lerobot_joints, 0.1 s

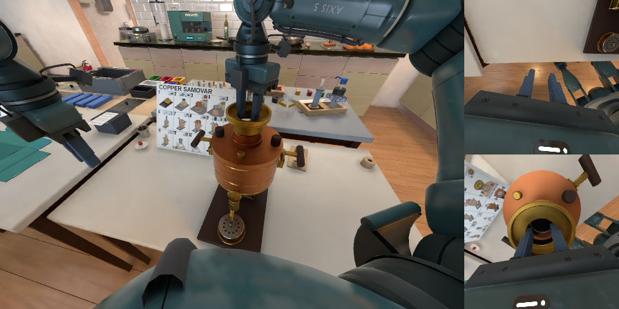R joints 122 39 -100 99 -65 97 121, 436 -164 313, 0 -1 -100, -89 -46 1, 35. L joints 111 48 -90 107 108 -100 17, 418 200 282, 0 0 -100, -69 -72 0, 28. Torso joints 315. Base. Head -17 43. Camera 109 -24 508, 70 -21 -68, -29 -96 0
{"right_j1.pos": 121.6, "right_j2.pos": 38.7, "right_j3.pos": -100.3, "right_j4.pos": 98.7, "right_j5.pos": -64.6, "right_j6.pos": 96.9, "right_j7.pos": 121.5, "right_grip.pos": 32, "left_j1.pos": 110.8, "left_j2.pos": 48.3, "left_j3.pos": -89.9, "left_j4.pos": 107.3, "left_j5.pos": 107.9, "left_j6.pos": -100.4, "left_j7.pos": 16.9, "left_grip.pos": 25, "t1.pos": 315.4, "forward.pos": 0.0, "left.pos": 0.0, "turn_left.pos": 0.0, "pan.pos": -16.8, "tilt.pos": 43.1}

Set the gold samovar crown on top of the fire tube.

{"right_j1.pos": 121.7, "right_j2.pos": 38.9, "right_j3.pos": -100.2, "right_j4.pos": 98.6, "right_j5.pos": -64.5, "right_j6.pos": 97.0, "right_j7.pos": 121.3, "right_grip.pos": 34, "left_j1.pos": 110.8, "left_j2.pos": 48.4, "left_j3.pos": -89.9, "left_j4.pos": 107.4, "left_j5.pos": 107.9, "left_j6.pos": -100.4, "left_j7.pos": 17.0, "left_grip.pos": 25, "t1.pos": 315.5, "forward.pos": 0.1, "left.pos": 0.1, "turn_left.pos": 0.0, "pan.pos": -16.7, "tilt.pos": 43.1}
